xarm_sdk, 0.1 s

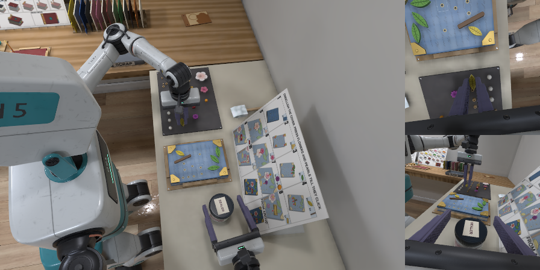R 438 -186 95, 7 95 -31, 100 -7 0, 105. L 420 178 63, 0 0 -100, -98 19 0, 16. Base. Camera 284 -343 898, 20 45 -87, 94 -35 3
right.set_servo_cartesian([438.3, -186.2, 95.5, -180.0, -72.2, 85.7])
right.set_gripper_position(695)
left.set_servo_cartesian([420.1, 177.9, 63.5, 180.0, 0.2, -100.7])
left.set_gripper_position(103)
base.move(0.0, 0.0, 0.0)

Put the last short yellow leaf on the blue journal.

right.set_servo_cartesian([438.3, -186.3, 95.6, -180.0, -72.1, 85.9])
left.set_servo_cartesian([405.1, 122.2, 63.5, 180.0, -0.2, -100.9])
left.set_gripper_position(64)
